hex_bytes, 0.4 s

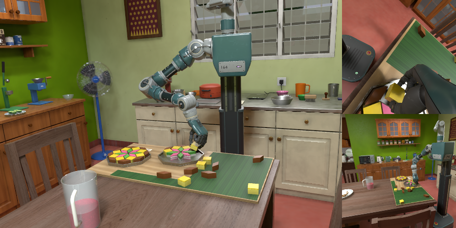R 95 484 1382, -31 94 15, 84 34 -42, 20, tips 15 21 124, 15 69 125, 6 43 71, -10 40 63, -21 39 57. Base. Camera 1302, -1 22 97, 100 6 0

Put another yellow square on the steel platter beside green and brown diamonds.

8048068C37FE80A7FFD26800800800800800800800800800800800800800800800800800800
